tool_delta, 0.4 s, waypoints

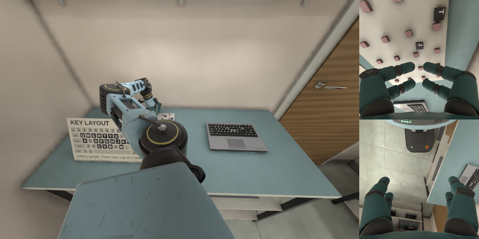R 230 139 -41, 0 100 0, -22 0 98, 112, tips 19 -66 131, 19 66 131, -19 66 131, -19 -66 131. L -156 529 627, 27 96 -7, 25 0 97, 12, tips 19 14 109, 19 -14 109, -19 -14 109, -19 14 109. Base. Head 77 42. Camera 1375, 0 68 74, 100 0 0

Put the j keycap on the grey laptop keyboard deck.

R500500500500500500500 L517503510497501491501t500500499i500500500m500500500r500500499 B500500500 E500500
